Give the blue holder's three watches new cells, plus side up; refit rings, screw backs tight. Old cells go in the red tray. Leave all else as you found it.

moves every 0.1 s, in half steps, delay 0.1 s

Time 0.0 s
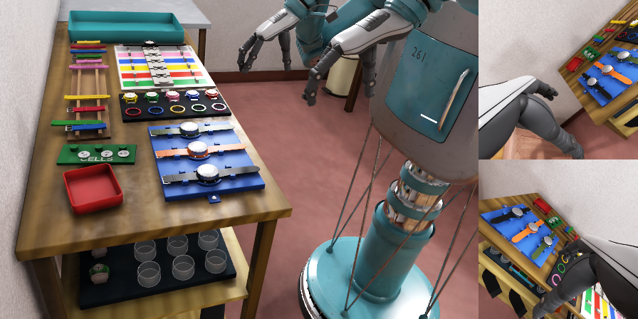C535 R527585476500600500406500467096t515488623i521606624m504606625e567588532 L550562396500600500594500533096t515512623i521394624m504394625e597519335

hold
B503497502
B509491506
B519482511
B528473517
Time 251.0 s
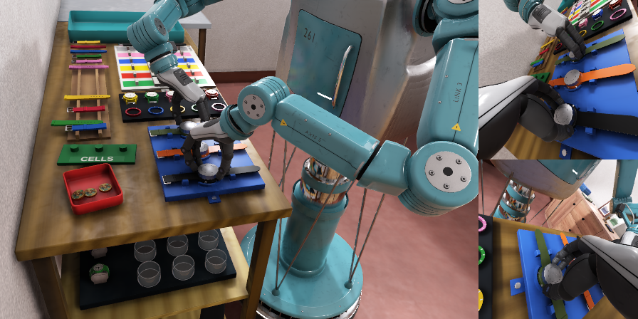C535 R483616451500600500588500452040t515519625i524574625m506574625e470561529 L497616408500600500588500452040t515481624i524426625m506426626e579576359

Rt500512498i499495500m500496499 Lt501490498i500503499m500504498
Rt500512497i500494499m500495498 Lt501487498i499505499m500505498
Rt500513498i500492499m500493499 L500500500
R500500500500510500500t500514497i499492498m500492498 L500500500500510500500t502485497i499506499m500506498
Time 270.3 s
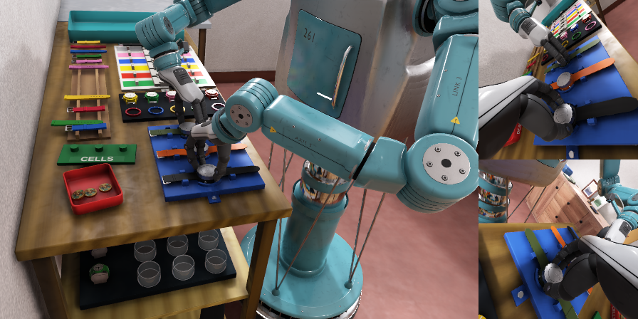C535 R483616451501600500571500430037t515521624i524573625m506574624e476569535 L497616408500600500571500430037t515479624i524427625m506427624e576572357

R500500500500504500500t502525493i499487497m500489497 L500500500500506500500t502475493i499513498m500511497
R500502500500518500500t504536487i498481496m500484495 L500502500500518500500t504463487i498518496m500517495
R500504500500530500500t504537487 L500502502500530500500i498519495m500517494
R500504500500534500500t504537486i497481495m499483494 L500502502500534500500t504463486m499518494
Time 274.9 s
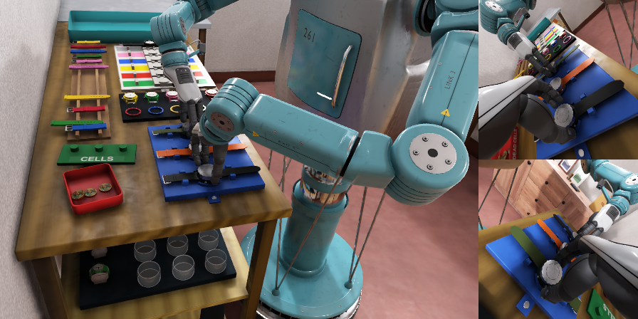C535 R483616451500600500552500415053t515513625i523581626m506580625e477568542 L497616408500600500553500415052t515487625i524420625m506420625e571570358

R502498500500464500500t500511500m500490500 L500500502502464500500t500498500i500502500m500502500
R500500500500484500500t500506500m501500500 L500500502500486500500t500489498i499504499m500504499
R500502500t500506498i500494499m500498498 L500502500t502477494i499509498m500509497
Rm500496498 L500502500t503464488i498517496m499516495
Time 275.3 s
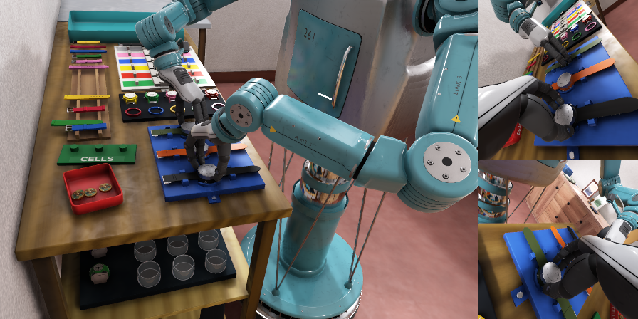C535 R483616451500600500571500430041t515521625i523580626m506574625e475567535 L497616408500600500571500430038t515479624i524426625m506426624e576572357

Rt500508498i500492499m500493499 Lt504464487i498517496m499515495
Rt501509498 Lt504464487i498519496m500517495
Rt501510498i500495500m500494499
Rt501512498m500493499
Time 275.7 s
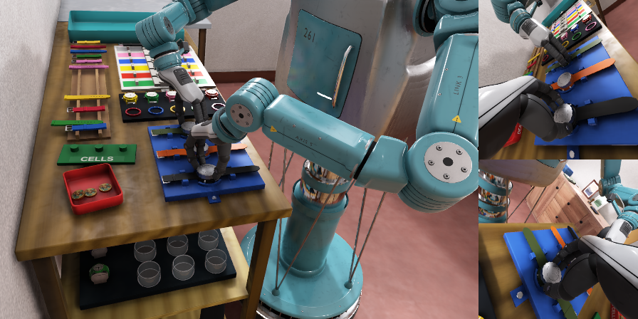C535 R483616451500600500571500430037t515521624i524575625m506572625e475567535 L497615408499600500571501430035t515478624i524427625m506428624e576571357

R500500502500502500500t501513498i499494499m500493498 Lt503465487i498515496m500514495
R500502502500512500500t501514497i499493499m500492498 L502508502500512498500t503468490i498513497m500513496
R500504502500524500500t501515497i499492499m500491497 L502508502500526498500t502471491i499512497m500511496
R500504500500532500500t502517496m500490497 L502510502498534498500t502473492i499511498m500510497
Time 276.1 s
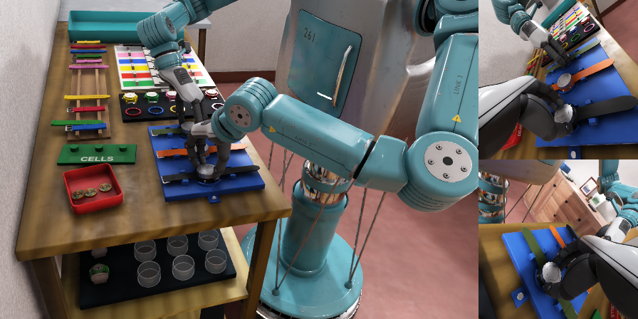C535 R483616451500600500567500426036t514522624i524575625m506572625e475568536 L497615408499600501568501426034t515478624i523428625m506428624e576571357

R500502500500534500500i499492499 L502508502498536498500t501475493i499510498
R500502500500524500500t505519496 L502508502500526498500t501476493m500509497
R498502500500512500500t506520496i499491499m500489497 Lt500476494m500508498
Rt507521495i499491498 Lt500475493
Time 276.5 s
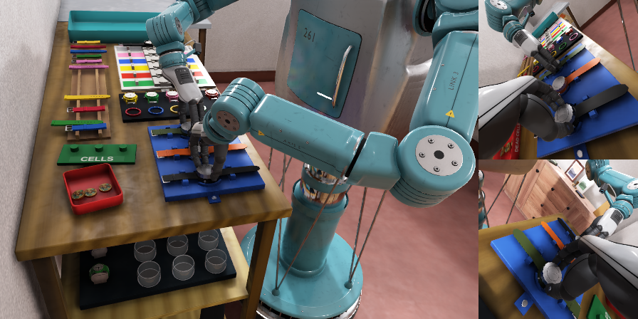C535 R483616451500600500552500415036t512522624i524574625m506572625e477568540 L497615408499600501553501415035t517478624i524428625m506428624e572570357

hold
Rt508523494i498490498m499488496
R500502500500504500500t508524494m499487496 L502508502498508498500t499474492i499512497m500509497
R500502500500512500500t508525493i498489498 L502508502498518498500
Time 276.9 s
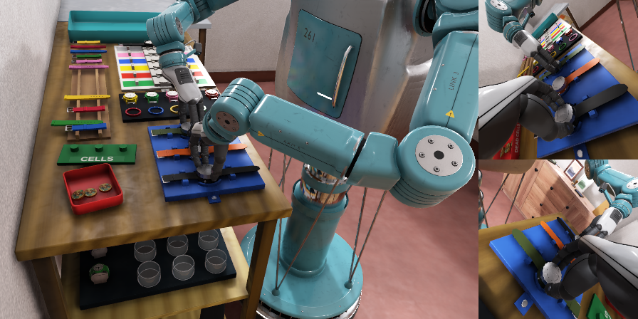C535 R483616451500600500551500414035t513522624i524574625m507571625e477568541 L497615408499600501551501414035t516478624i524428625m506428624e572570357

R500502500500520500500t508526493m499487496 L502510502498526498500
R500502500500522500500t508527492i498488498 L504508503500530498500t500472491i498513497m501510497
R500502500500520500500 L504508503500528500500t500471491
Rt509526493 L502508502500518500500i499514497
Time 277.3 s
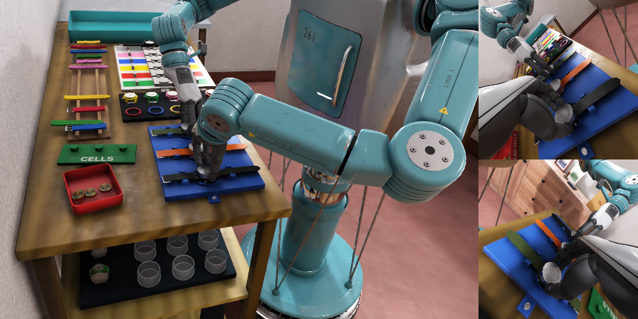C535 R483616451500600500540499409035t513522624i525573625m506571625e478568542 L497615408499600501537501407034t516478624i523427625m506429624e569569358

Rt510525493i497489497 Lt499472491i499514497m500510497
Rt511524493m500488496
Rt511523494i497490498m500489496
Rt511522494i497491498 L504508503498504498500
R500502500500508500500t511523494 L504508503498508498500t498472491i499513497
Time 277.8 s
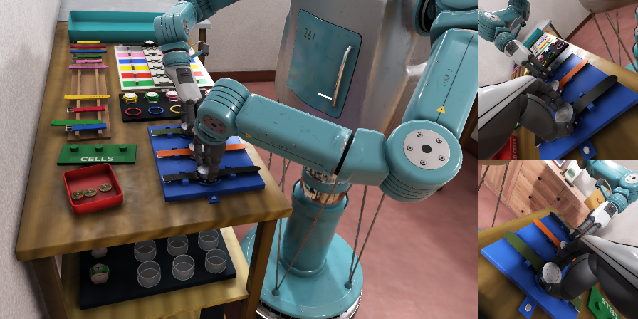C535 R483616451500600500538500408035t512522624i524573625m506571625e478568543 L497615408499600501533501406034t517478624i523427625m506429624e568569358

R500502500500514500500 L502508502498514498500
R500502500500516500500 L502508502500516498500t497473491m501509497
R502502500500516500500t512525493i499489498 L504508503500518498500
hold
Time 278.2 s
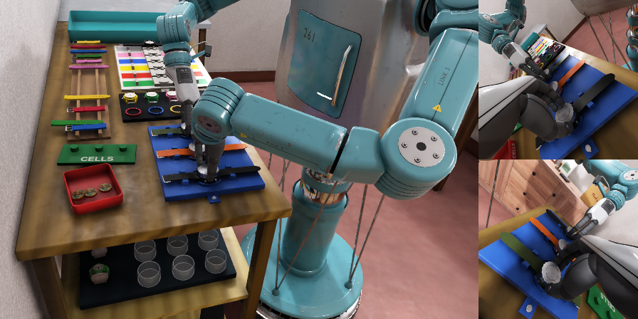C535 R482616451500600500531500405035t513522624i523574625m507570625e478568544 L497615408499600501527501404034t517477624i523427625m506429624e567569359

R504500501500506498500
hold
Rt512523493m499491497 Lt496474492
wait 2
R502500500t512522494i497488498 L502504502
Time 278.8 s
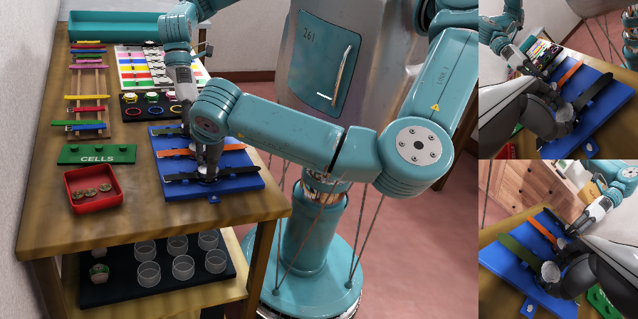C535 R482616451500600500528500404033t514523624i524574625m506569624e479568545 L497615408499600501524501403034t517477624i523427625m506429624e566568359

R500500500t508513498i498493499m500495499 L500500500t497484496i499509499m500505499
Rt501502500i500499500m500499500 Lt499497500i500502500m500501500
Rt499499500i501500500m500501500 Lt500501500i500499500m500499500
Rt499499500i501501500m500502500 L500502502498504500500t500502500i500499500m500498500
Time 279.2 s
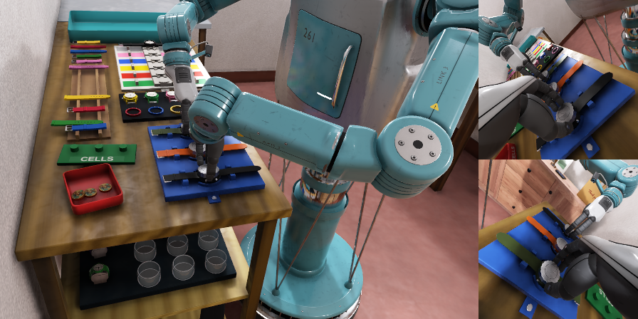C535 R482616451500600500528499404035t514522624i524575625m505569625e479568544 L497615408500600501524501403036t517478624i523425625m506429624e566568360

Rt500498500i500502500m500503500 Lt500502500i500498500m500498500
Rt501498500i500503500m500503500 L500502500t499502500i500498500m500497500
Rt502492500i500507500m500509500 Lt499507500i500493500m500493500
Ri500505500m501508500 Lt498507500
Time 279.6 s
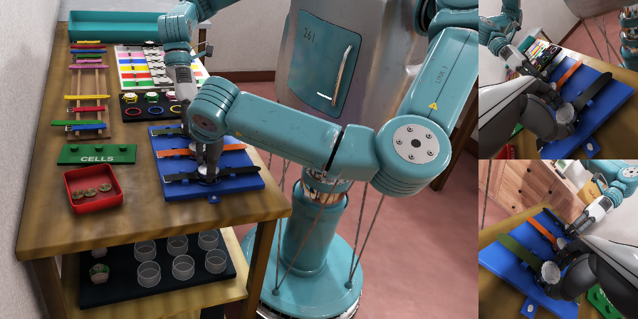C535 R482616451500600500527500404043t513518624i524579625m505574625e479569545 L497615408500600500522500403044t517482624i523422625m506425624e565568360

Rt501495500i499501500 Lt499505500i500497500m501496501
Li500501500
R498494500t501500500 L500494500t499500500
R498480500i500499500 L500482500
